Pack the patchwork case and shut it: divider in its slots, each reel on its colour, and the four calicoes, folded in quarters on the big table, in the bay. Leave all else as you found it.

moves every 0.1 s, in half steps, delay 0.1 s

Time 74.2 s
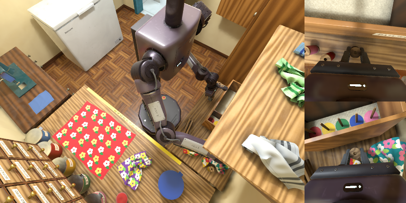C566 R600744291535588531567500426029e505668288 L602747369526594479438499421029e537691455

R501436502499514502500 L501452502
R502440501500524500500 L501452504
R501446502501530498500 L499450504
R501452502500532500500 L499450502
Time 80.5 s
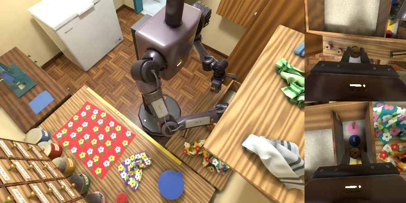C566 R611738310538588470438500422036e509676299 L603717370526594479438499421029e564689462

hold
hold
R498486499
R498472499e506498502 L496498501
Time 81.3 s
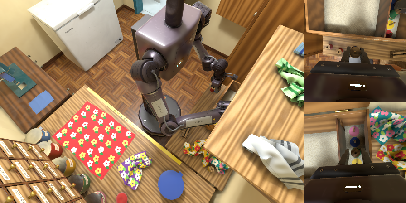C566 R611729310537588471438500421037e510677300 L602717370526594479438499421029e564689462

R486456475e503508511
R478472452499500502503 L498500499
R466488430501500502500 L500498485
R461498416 L505498468
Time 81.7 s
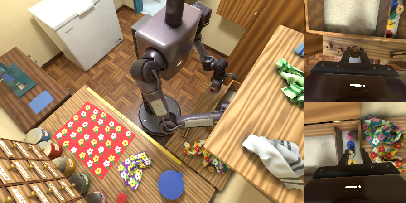C566 R608721304536589471438500421037e510679303 L602717370526594479438499421029e564689462

R459500409502500501500 L510498451
R457500409501500502500 L514498435
R457502411 L515498423
R458502413501500502500 L519496418
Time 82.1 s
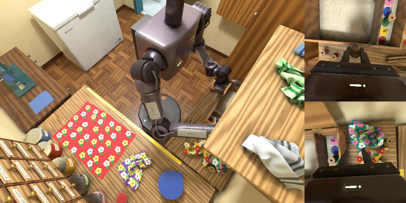C566 R598721282535590473438500421040e500677295 L606717357526594479439500421029e569692452

R460500414501500502503e466474465 L520496416
R460498414502500501504 L520498414
R458498413502500501500 L518498414
R461502418 L520496414
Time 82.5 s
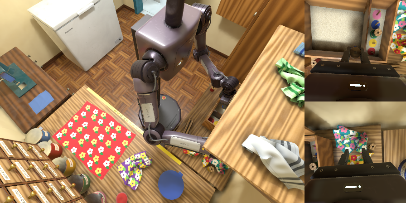C566 R590722262534590474438501421040e492672288 L610717338526594479439500421029e574693433

R467514434499500502500 L521496417499500498500
R476530454 L521496417
R483546472 L521498417
R487552486 L520498421
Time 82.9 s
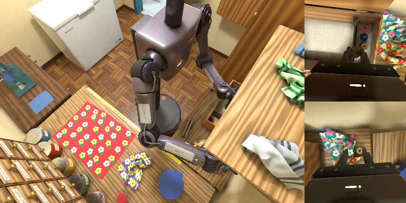C566 R583725249533591475439500421044e486669285 L614717320527594479439500421029e576690414

R490548493 L517504434
R491540495 L514510450
R493530496 L508524473
R494518498 L503538490
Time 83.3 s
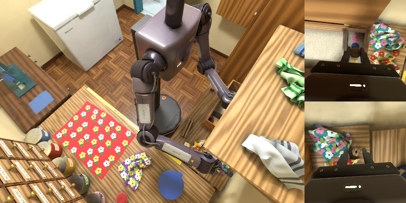C566 R581737246533591475439500421044e484670286 L619719304527594479439500421029e575685399

R497508503 L502538501
L501532504
L499522504
L499514504
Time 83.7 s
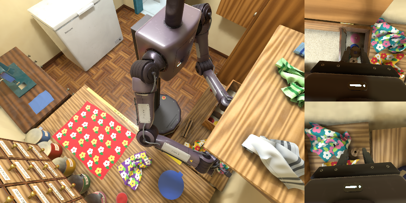C566 R581740246533591474438500421044e484671286 L619727303527594479439500421029e572685398

L499506504
hold
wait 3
R501496504 L501496504
L503496505
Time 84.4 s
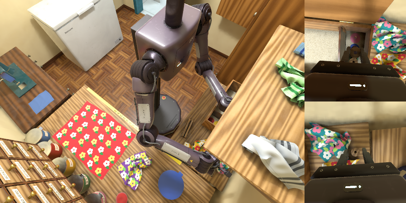C566 R581739246533591474438500421044e484671286 L619728303527594479439500421029e572686398

R501496504
hold
L499498504
hold
R499500504 L499500504
R499502504 L499506502
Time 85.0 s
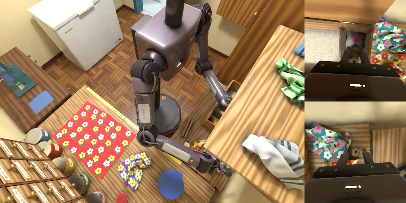C566 R581739246533591474438500421044e484671286 L619728303527594479439500421029e572686398

R499504502 L499510502
R499506502 L499508502
R499508502 L499508504e505498497
R499508504 L499508504e506498500
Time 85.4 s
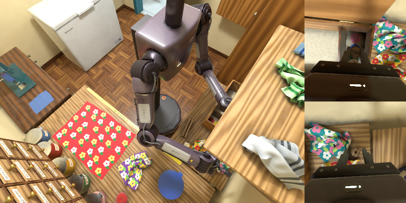C566 R581740246533591474439500421044e484671287 L619730303527594479439500421029e571686398

R499508504 L499508504e503498497
R499510504 L499508504
R499510502 L499506504
R499508502 L499506502
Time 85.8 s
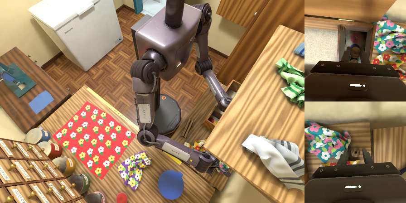C566 R581743246533591474438500421044e484671287 L619732303527594479439500421029e572686399

R499508502 L499506502
R499508504 L499506504
R499508504 L499506504
R499508502 L499506504
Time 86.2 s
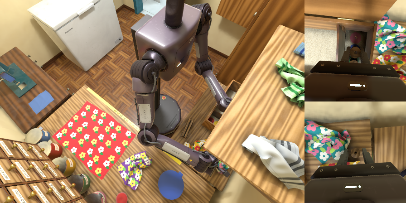C566 R581746246533591474438500421044e485672287 L619734303527594479439500421029e571686399

R499510502 L499506504
R499508502 L499506502e507496496
R497508503 L499506502e507496496
R499508504 L501506504e504498495
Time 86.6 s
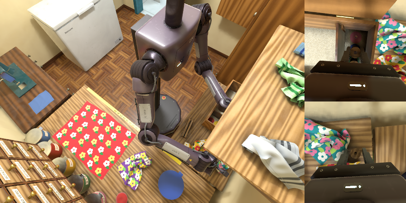C566 R581748246533591474439500421044e485672288 L619736303527594479439500421029e572686399

R499510504 L499508504
R499506504 L499510504
R499504504 L499510504
R499502502
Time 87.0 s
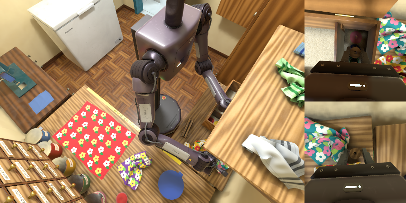C566 R581750246533591474438500421044e485673288 L619738303527594479439500421029e572686399

hold
L499504504502500501500
hold
L499498502500500500500
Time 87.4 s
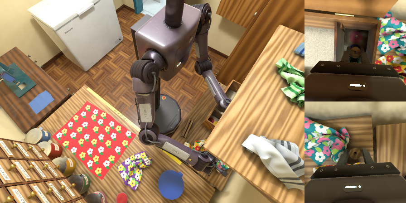C566 R581751246533591474439500421044e486673288 L619738303527594479439500421029e572686399

hold
hold
hold
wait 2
R499498504498500499496 L501498504500500500510
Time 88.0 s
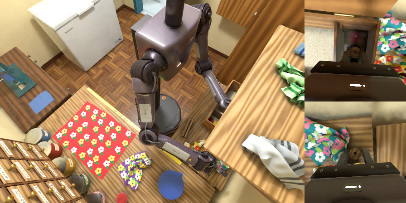C566 R581751246533591474438500421044e485673288 L619738303527594479439500421029e572686399

L501498504500500500508
R499498504500500500500
hold
R499498502500500500496
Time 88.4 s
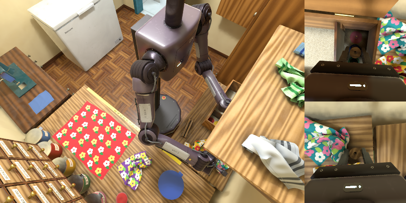C566 R581751246533591474438500421040e485673288 L619738303527594479439500421037e572686399

hold
R499496504500500500496
hold
R499498502500500500496
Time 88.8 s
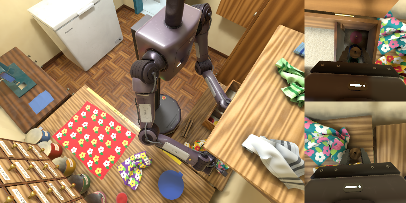C566 R581751246533591474438500421032e485673288 L619738303527594479439500421037e572686399

hold
R499498502500500500496
hold
R499498502500500500496
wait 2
R499484504 L499488504
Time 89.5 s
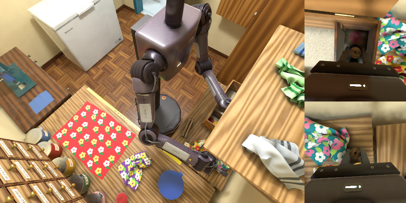C566 R581751246533591474439500421029e485673288 L619738303527594479439500421037e572686399

R499468504 L499476504
R499448504 L499464504
R499432502 L499454504
R499418502 L498444506
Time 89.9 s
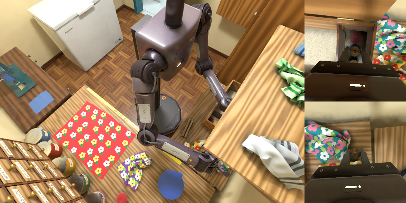C566 R581743246533591474439500421029e484672287 L619732303527594479439500421037e572686400

R499412502 L499440510
R499410504 L498454529
R502414509498500499500 L497470553
R508438531 L497486578
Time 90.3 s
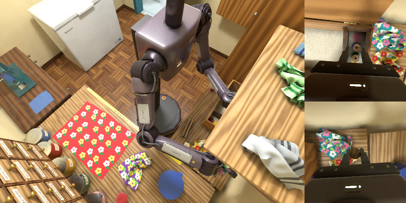C566 R581724246534591474439500421029e484669285 L619722307527594479439500421037e575686402

R515464558 L494496594498500499503
R522484577 L492500602
R525494586 L494500600
R525500588e532514518 L495500598
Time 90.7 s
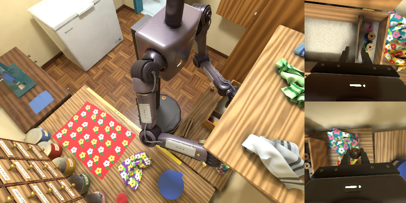C566 R585717259534590473438500421029e487670286 L617720327528594478438500421037e572693419

R524500586e536512519 L493500598500500500500
R525498586e536506512 L493500598
R525498588502500501500e542488499 L493500598501500498500
R525496588e544476490 L493500598
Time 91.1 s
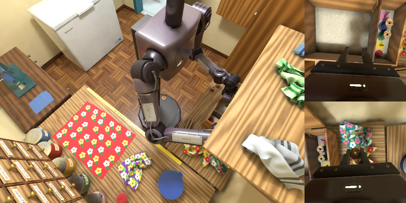C566 R590717278534590473438500421029e494673290 L616721349528593477438499421040e565695437

R525498588e549470487 L493500600
R525498588e556460485 L493500598500500500500
R523498588e563448484 L494500596499500498503
R522498585e569444490 L492500593
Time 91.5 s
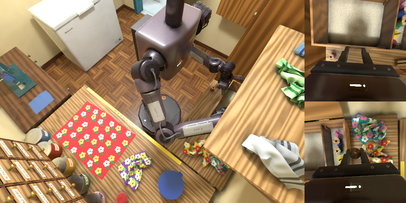C566 R596717297533590474438500421029e504666287 L615721371528593477438499422040e549694451

R520500585e570450503 L490504587
R517504571e558468514 L490522566501500502500
R514512554e543486518 L488540542505500505500
R509526536e525494513 L485552523507498506500
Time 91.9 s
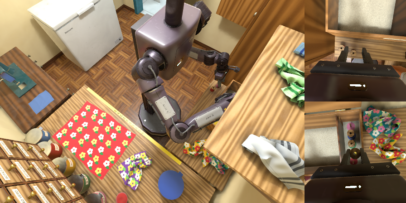C566 R601718314533591474438500421029e519656287 L613724388527593477438499422043e525689450

R503536518e508502508 L485556515507500506500
R500536506 L485552510507500506500
R497530503 L485542508505500505500
R496522501 L490530507503500503500
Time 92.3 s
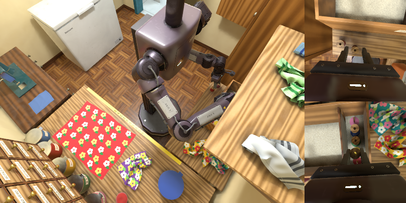C566 R602725317533591474438500421029e521657289 L611735390523595481438500422043e521688449

R496514501 L493520504501500502500
R498506499 L495510503
hold
hold
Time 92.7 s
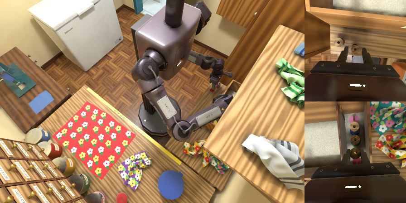C566 R602728317533591474438500421029e520658289 L609740391521596483438500422043e520687447

hold
hold
R498498501
R496498499 L498500499
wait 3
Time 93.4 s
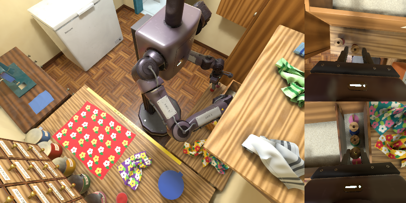C566 R602728317533591474438500421029e520658289 L609740391521596483438500422043e520687448

R498502501 L498500499
R498506501 L498504499
R498508499 L498506501500498500500
R498508499 L498508501
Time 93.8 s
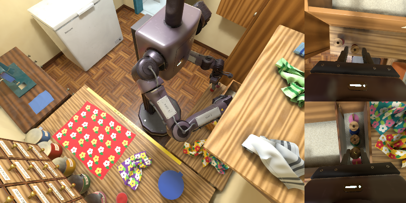C566 R602729317533591474438500421029e520658289 L609740391521596483438500422043e520687448

R498508501 L498510501
R498508501 L498510499
R498506501 L498508499
R498506501 L499510502
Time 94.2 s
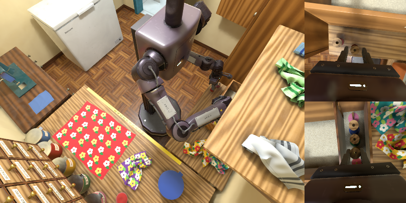C566 R602731317533591474438500421029e519659289 L609743391521596483439500421043e520687447

R498506501 L499510502
R498506499 L498510499
R498504499 L498510499
R498504501 L498510501
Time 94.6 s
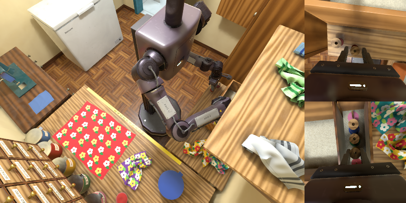C566 R602733317533591474438500421029e519659289 L609745391521596483439500421043e519687446

R498504501 L498510501
R499504502 L498510501
R499504502 L498510501
R498506501 L499510502
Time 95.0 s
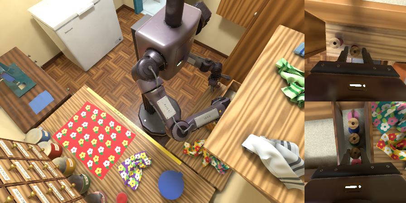C566 R602734317533591474438500421029e519660289 L609748391521596483439500421043e519687445

R498508501 L500510500
R498508499 L498508499
R498508501 L498506501
R498510501 L499506502
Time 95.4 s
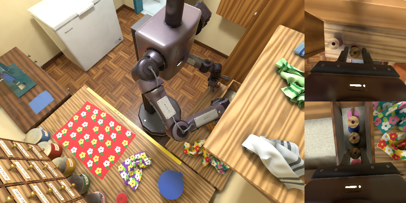C566 R602736317533591474438500421029e519660290 L609750391521596483439500421043e518687444

R499510502 Le510504509
R499508502
R498506501 L498500501
R498498501
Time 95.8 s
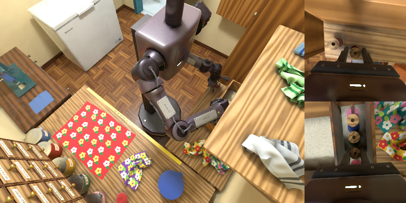C566 R602738317533591474438500421029e518661290 L609751391522596483439500421043e519688445

hold
L500498500
hold
hold
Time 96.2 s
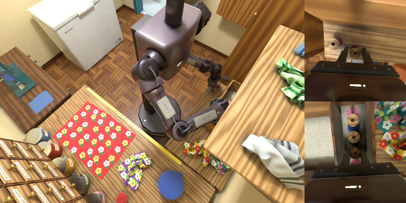C566 R602738317533591474438500421029e518661290 L609751391521596483439500421043e519688445

hold
R499498502500500500510 L498498501500500500496
R499498502500500500508
R498498499
L499500502
hold
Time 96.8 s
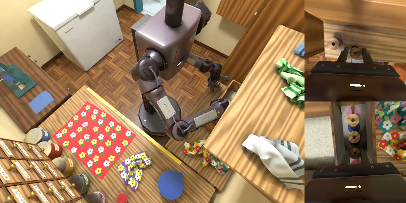C566 R602738317533591474438500421029e518661290 L609751391521596483439500421043e519688445

L498498499500500500496
hold
L499500502500500500496
L499500502
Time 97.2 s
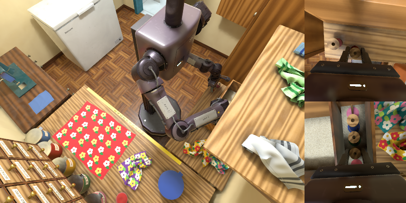C566 R602738317533591474438500421037e518661290 L609751391521596483439500421035e519688445

L498498501500500500496
hold
L498500501500500500496
hold
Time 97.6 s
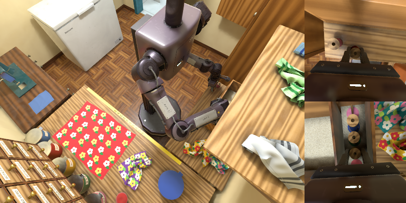C566 R602738317533591474438500421037e518661290 L609751391521596483439500421027e519688445

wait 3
R498488501 L498484499499500498500
R498476501 L500466500
R498462501 L499446502499500498500
R498454501 L499430502497500497500
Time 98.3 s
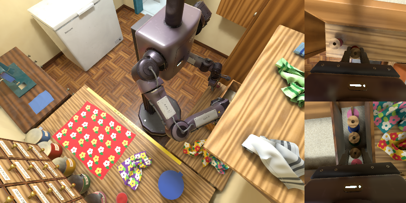C566 R602736317533591474438500421037e518661290 L609747391522596483439500421027e519687446

R498444499 L498418499497500495500
R495438496 L499412498497500495500
R483448485e499472481 L499410498497500495500
R471462469498500499500e485456465 L496416491495500495500
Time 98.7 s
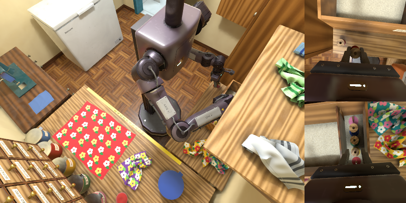C566 R602726316533591474438500421037e519658289 L609732391525595481439500421027e521687452

R453476447497500497500e460446449 L491442464
R438488433e430458445 L483472435
R431492427499500498500e411476454 L479490419
R431492427497500497500e403480462 L477496412
